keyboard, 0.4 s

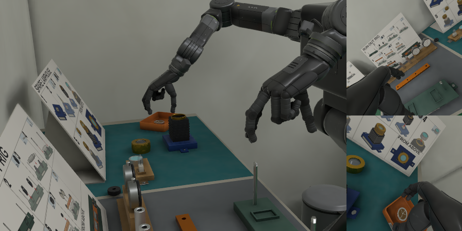R -57 398 1398, 0 100 0, -100 0 -1, 62, tips 15 8 125, 24 85 126, 6 86 125, -10 39 64, -21 38 58. L 187 255 729, 0 100 0, 98 0 21, 96, tips 15 12 123, 23 -106 124, 6 -106 125, -10 -40 66, -21 -39 60. Base. Camera 471, -1 29 96, 100 4 0

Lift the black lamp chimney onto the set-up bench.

R> d28 r37 s73 q6 z6 ring 0 1 1 little 0 0 1
